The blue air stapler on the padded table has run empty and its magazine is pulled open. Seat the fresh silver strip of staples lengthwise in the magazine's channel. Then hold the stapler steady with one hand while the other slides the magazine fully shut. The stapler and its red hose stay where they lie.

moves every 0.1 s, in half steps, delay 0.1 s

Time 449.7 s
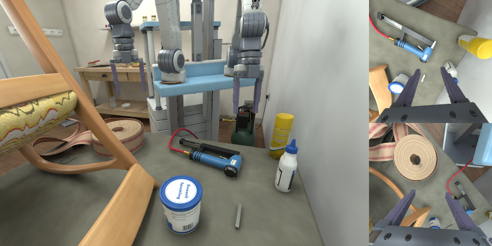C525 R454542408500600500594500533080e485438460 L551558374496598479600505502053e565455447

L464568381479526500500
L466568383479526500495
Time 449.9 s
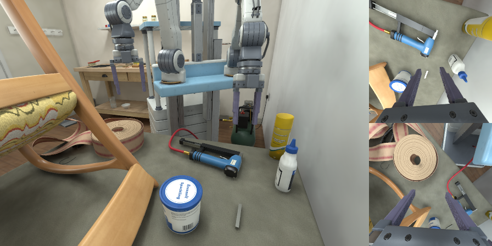C525 R454542408500600500594500533080e485438460 L548563364494596474600505495048e564461440

L467572385477524501500
L468574388477524501495
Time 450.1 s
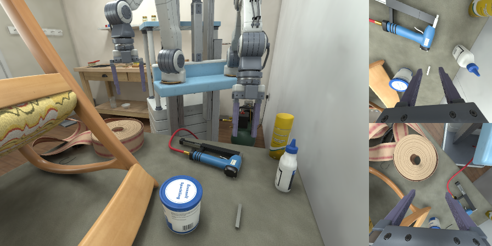C525 R454542408500600500594500533080e485438460 L546568357492595470599505489043e563464437

L467578391479526500500
L467580393479526500496
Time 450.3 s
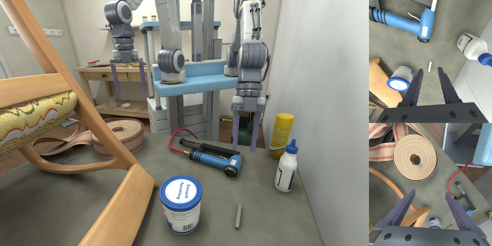C525 R454542408500600500594500533080e485438460 L543574348490593465598504482038e562471431

L469582397480526502500
L472582402480524502500
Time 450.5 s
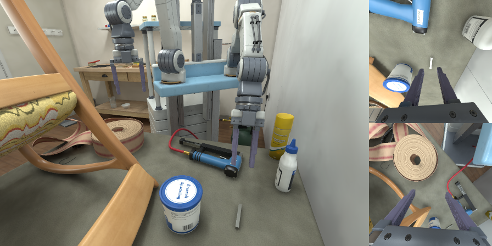C525 R454542408500600500594500533080e485438460 L540580340487591461597503475034e561480426

L476572415482522501500
L480556435485516500500
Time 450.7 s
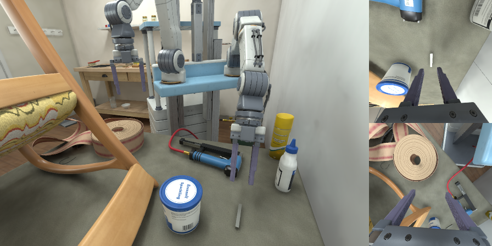C525 R454542408500600500594500533080e485438460 L537589330483589457594501467034e560495420

L487534456490510501500
L492518475494506502497
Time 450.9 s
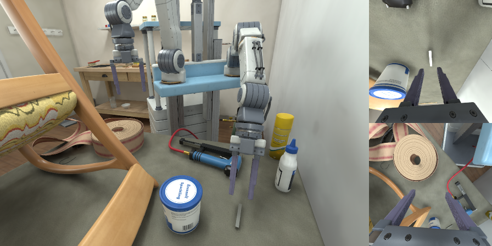C525 R454542408500600500594500533080e485438460 L536592326482587455593500463034e560501418

L497508489496502501497
hold
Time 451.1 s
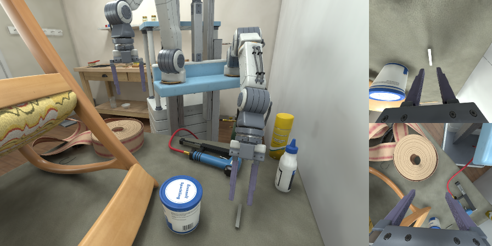C525 R454542408500600500594500533080e485438460 L536593325481587454592500462031e560503417

hold
L500498500500500500500
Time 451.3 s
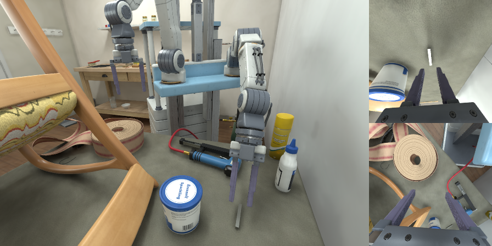C525 R454542408500600500594500533080e485438460 L536594324481586454593500462031e560503417

L500498500
hold
hold
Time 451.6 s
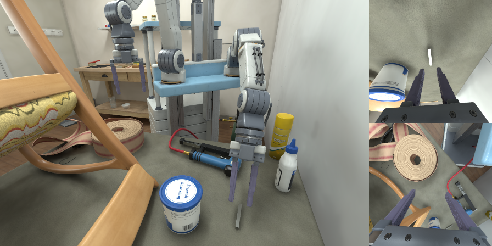C525 R454542408500600500594500533080e485438460 L535593324481587454593500462031e560503417

L500516500
L500532500
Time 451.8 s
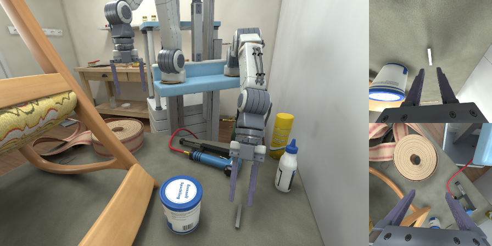C525 R454542408500600500594500533080e485438460 L536593324481587454593500462031e560503417

L501550498
L501554498
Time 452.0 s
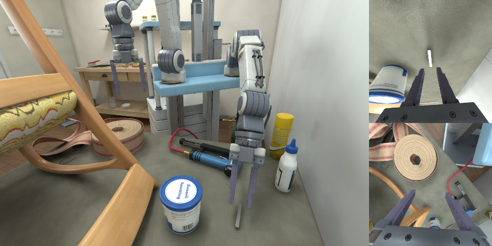C525 R454542408500600500594500533080e485438460 L536596324481587454593500462031e560505417

L501548498
L500538500
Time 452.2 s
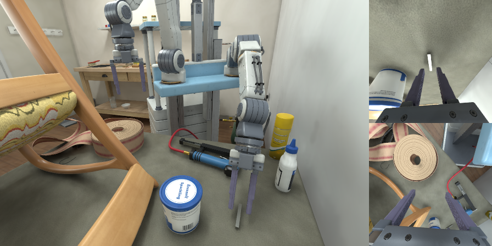C525 R454542408500600500594500533080e485438460 L536602324481587454593500462031e560510416

L500522500
hold
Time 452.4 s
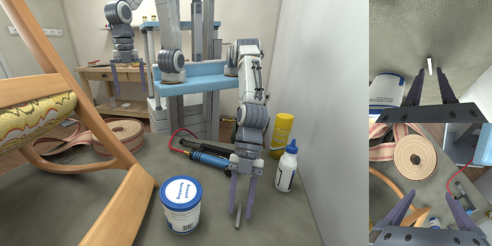C525 R454542408500600500594500533080e485438460 L536604324481587454593500462031e560512416

hold
hold
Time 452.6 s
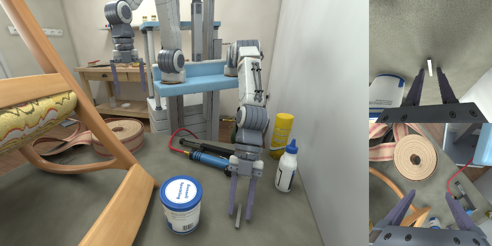C525 R454542408500600500594500533080e485438460 L536604324481587454593500462031e560513416

L500500500500502500476
hold
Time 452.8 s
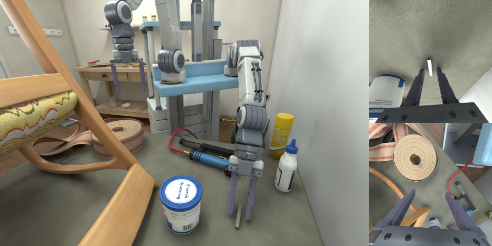C525 R454542408500600500594500533080e485438460 L536604324481587454592500462016e560513416

hold
hold
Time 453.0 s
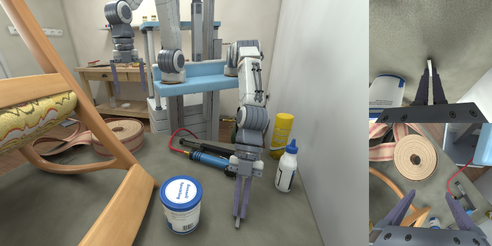C525 R454542408500600500594500533080e485438460 L536604324481587454592500461007e560513416

hold
L500500500500500500497
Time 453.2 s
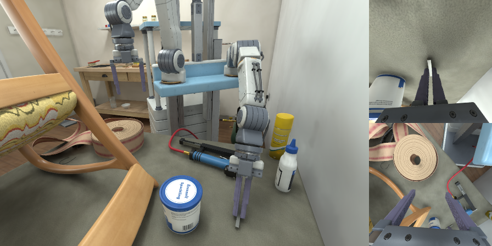C525 R454542408500600500594500533080e485438460 L536604324481587454592500461007e560513416

L500500500500500500505
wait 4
L500476500
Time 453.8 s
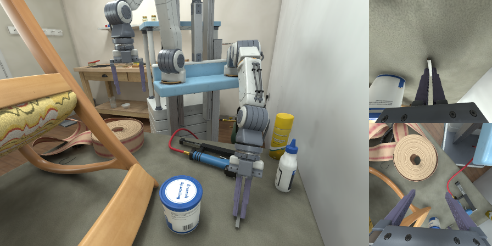C525 R454542408500600500594500533080e485438460 L536604324481587454592500461007e560513416

L499450502
L493422519500510500500
